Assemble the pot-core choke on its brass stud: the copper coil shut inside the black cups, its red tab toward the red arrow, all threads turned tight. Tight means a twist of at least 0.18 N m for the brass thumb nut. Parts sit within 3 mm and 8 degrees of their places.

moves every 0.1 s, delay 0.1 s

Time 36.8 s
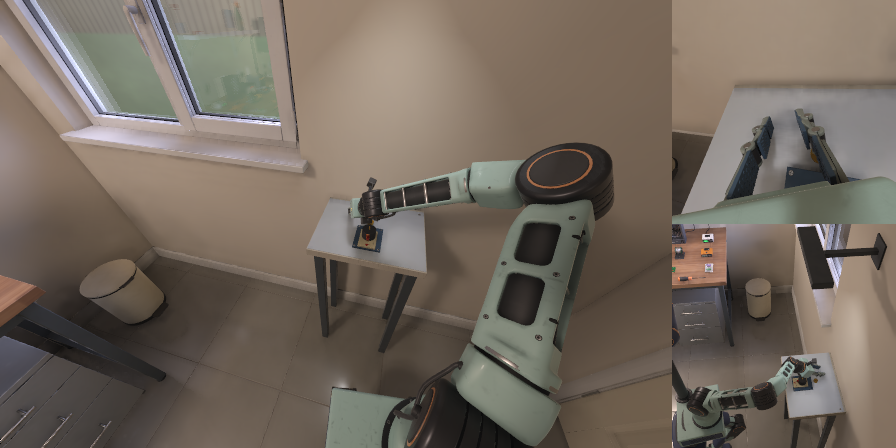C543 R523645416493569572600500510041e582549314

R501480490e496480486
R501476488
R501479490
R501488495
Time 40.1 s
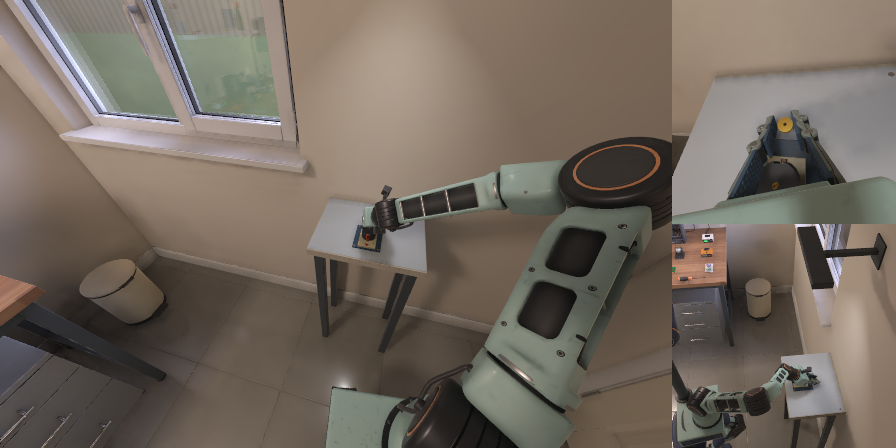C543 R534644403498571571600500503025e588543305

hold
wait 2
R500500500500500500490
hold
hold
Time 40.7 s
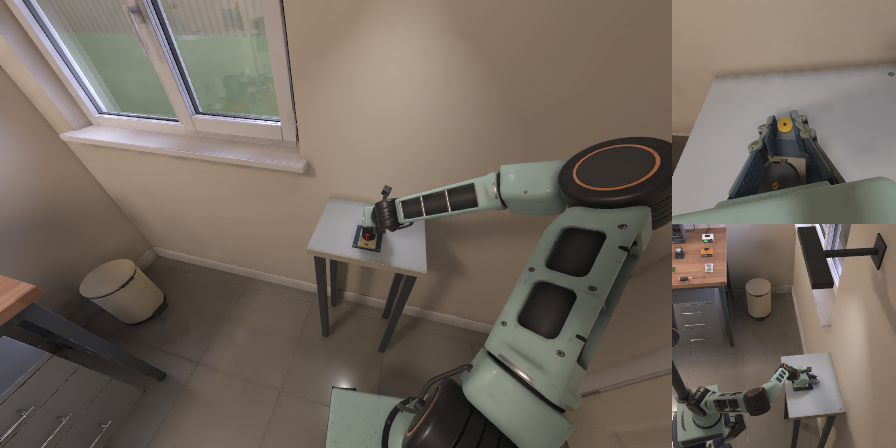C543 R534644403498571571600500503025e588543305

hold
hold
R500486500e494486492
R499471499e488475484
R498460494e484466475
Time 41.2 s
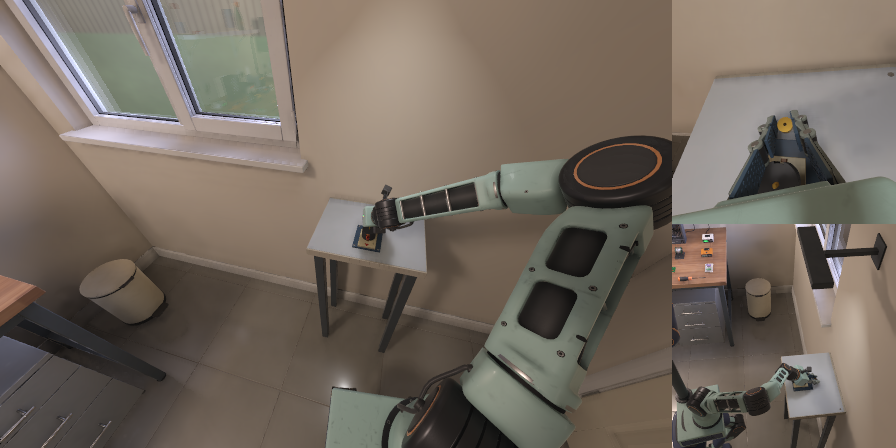C543 R534642403498571571600500503024e587541304

R497459486e483464469
R494471471e487469467
R492489460e493478471
R493499462e496485477
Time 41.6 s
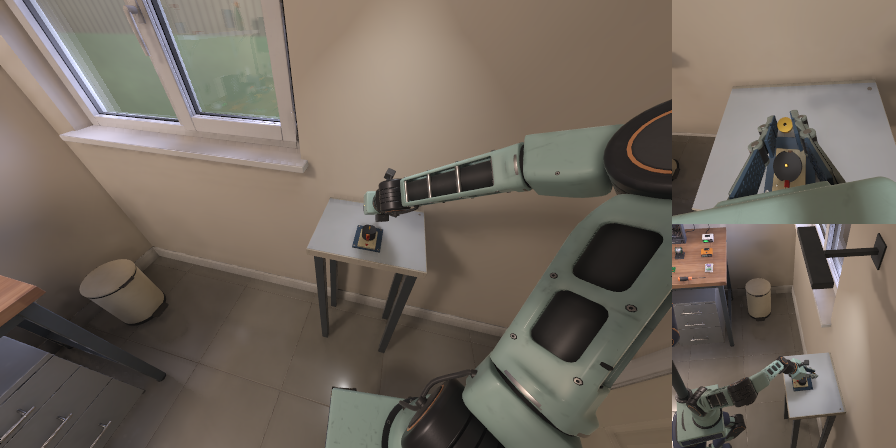C543 R533627396498571571600500503024e581527291

R495501470
R497502484
hold
hold
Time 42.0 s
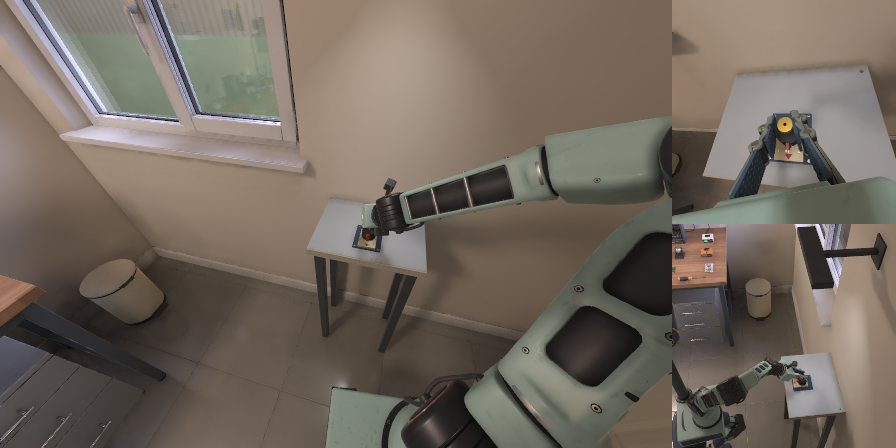C543 R531626384498570571600500503024e579522284

hold
hold
R500502500
R499504500
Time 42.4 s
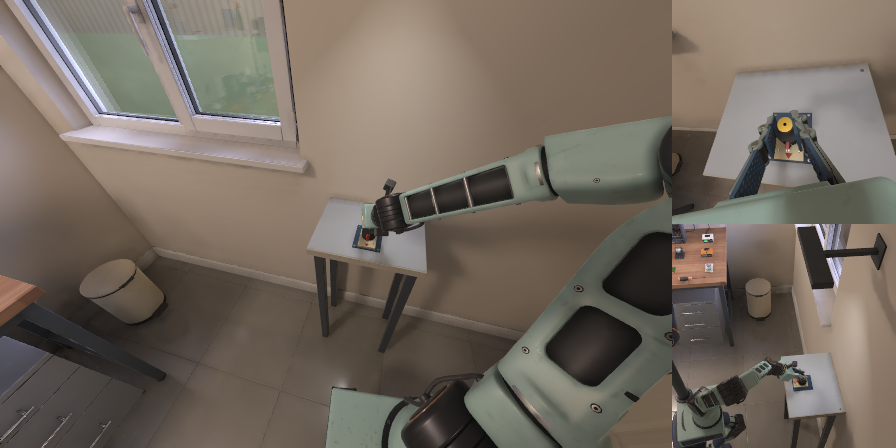C543 R530627384498571571600500503024e579522284

R499505500
R499504500
R500504500
R501504500
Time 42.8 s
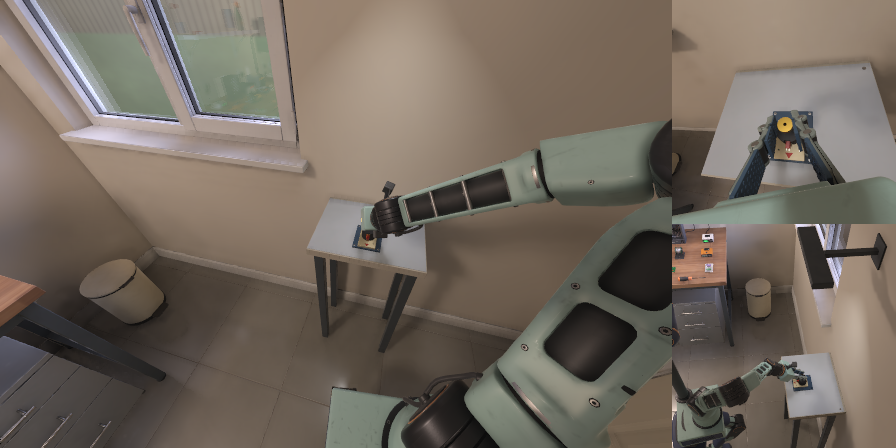C543 R530629384498571571600500503024e580524286

R501504500
R500503500
R500504500
R500504500
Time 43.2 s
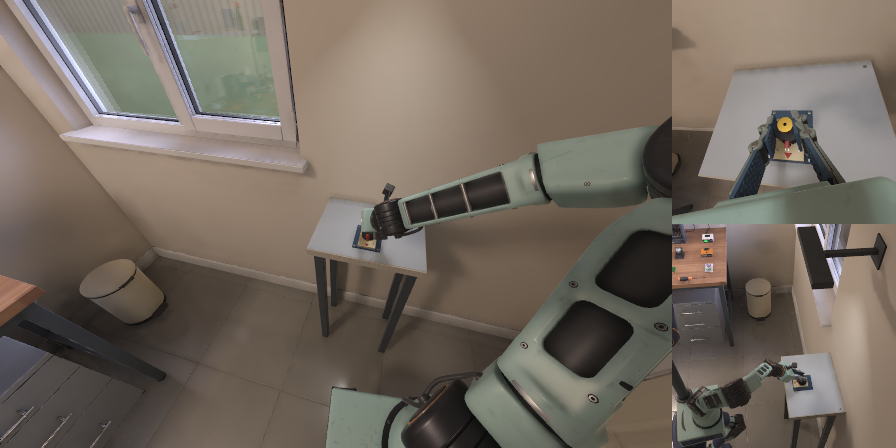C543 R530630384498571571600500503024e582525287

R500503500
R499502500
hold
R500500500
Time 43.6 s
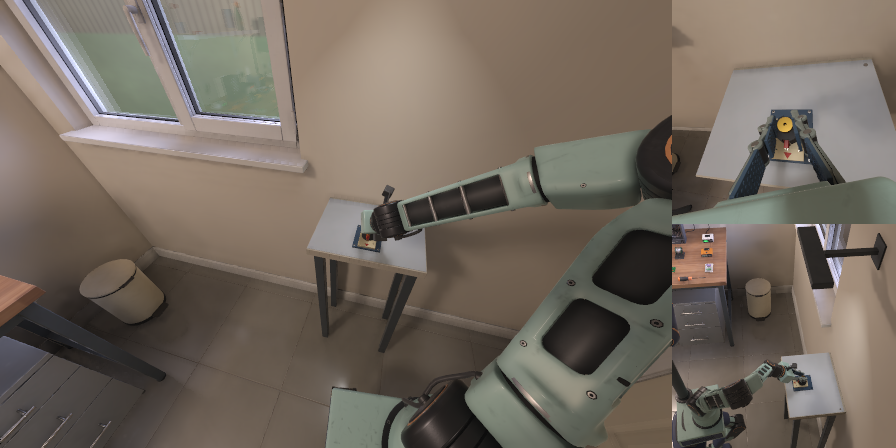C543 R530631384498571571600500503024e582526288

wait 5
R500500500500500500523
hold
hold
hold
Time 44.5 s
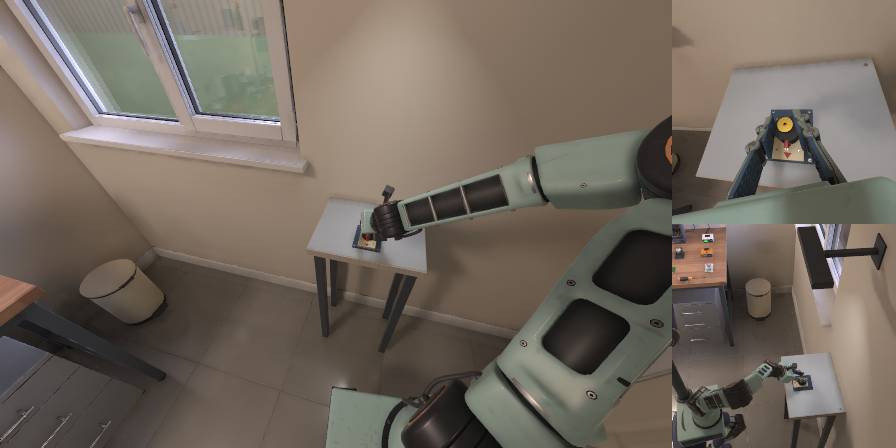C543 R530631384498571571600500503037e582526288

hold
hold
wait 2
R500500500499500500500
R500499501495500500500
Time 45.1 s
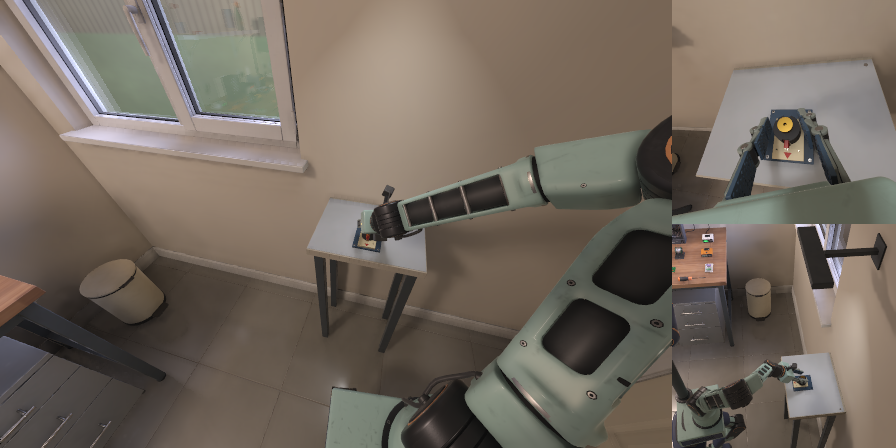C543 R530631384498571571600500503048e582526288

R501498502491500500500
R500497504487500500500e489494500
R500497504484500500500e503506508
R499498503482500500500
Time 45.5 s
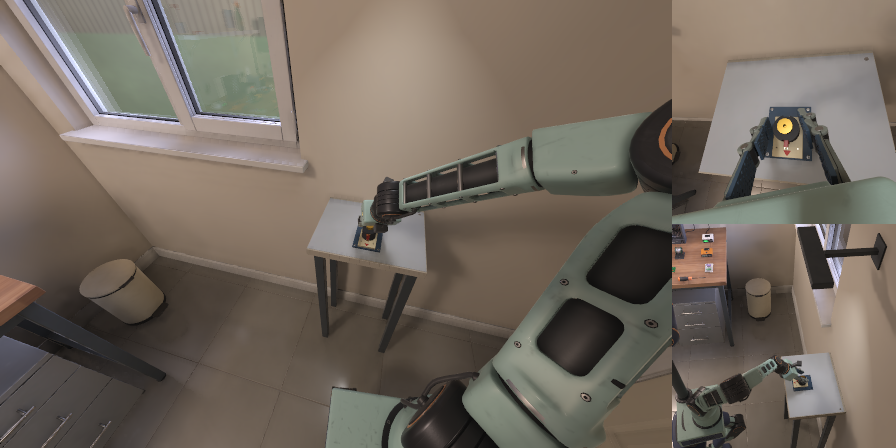C543 R531630385498581559600500503048e578523288

R499499501482500500500
R499500499482500500500
R499501499483499499500
R499501499483499499500
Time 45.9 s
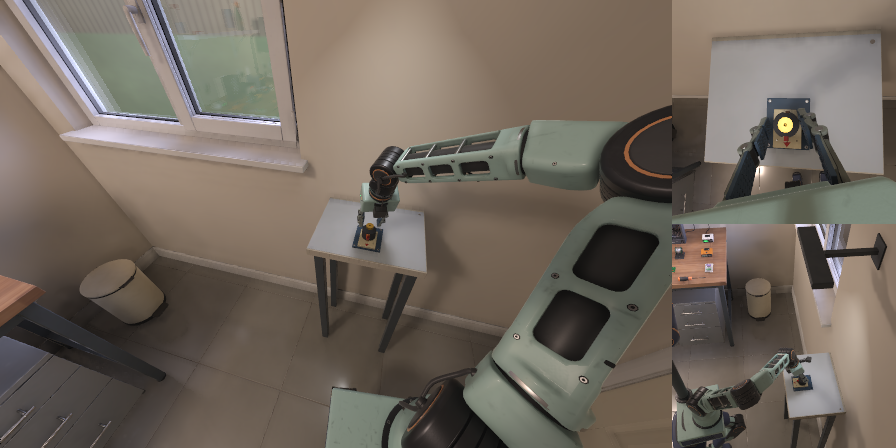C543 R530630385499593536600500503048e583531296

R500502500482500500500
R500502500482501500500
R500503500485500499500
R500502500488500499500
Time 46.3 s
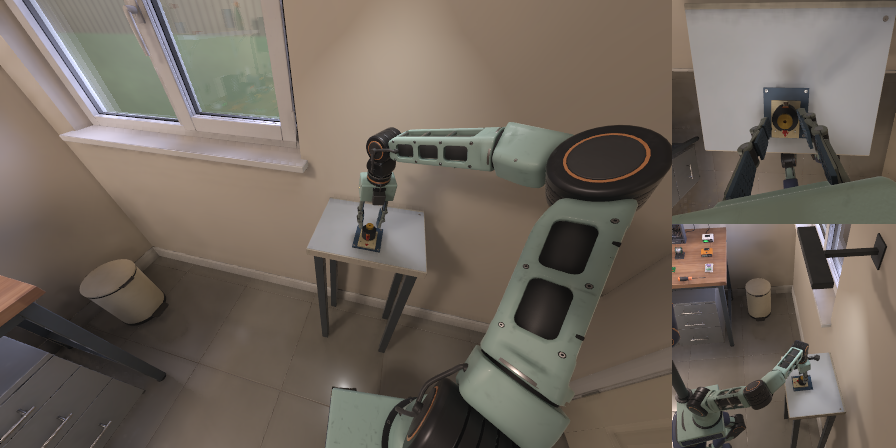C543 R530631385499599510600501503048e582541307

R500501500492494499500
R500501500496475499500e499509508
R500501500499458499500
R500500500500451500500
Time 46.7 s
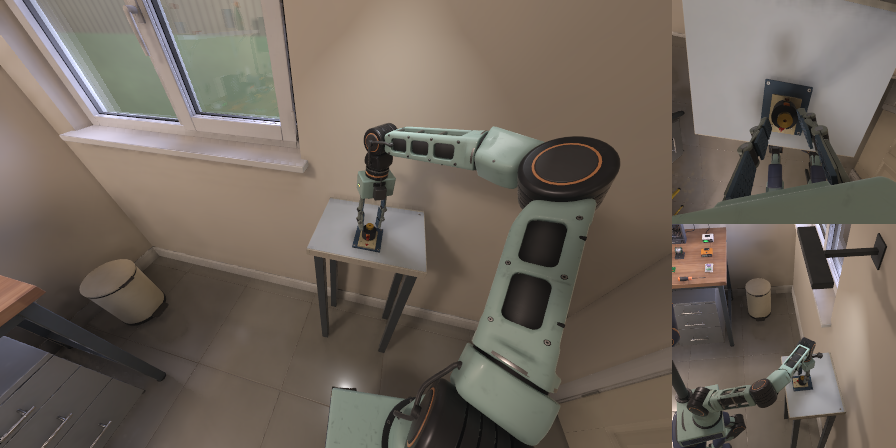C543 R530631385500600499596501528048e580547314

R500500500500450500500
R500500500500450500500e507512503
R500500500500450500500
R500500500500450500500
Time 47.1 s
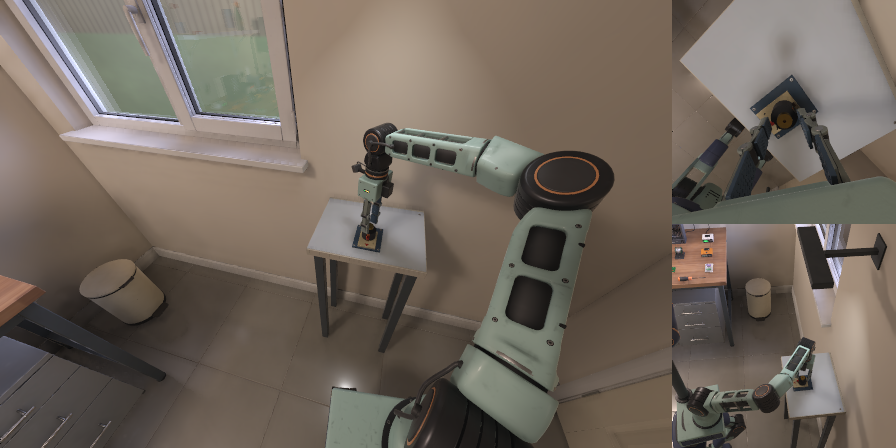C543 R530631385500600500552500585048e583552316

R500500500499450500500
R500501500499451500500e501506503
R500501500500450500500
R500500500500449500500
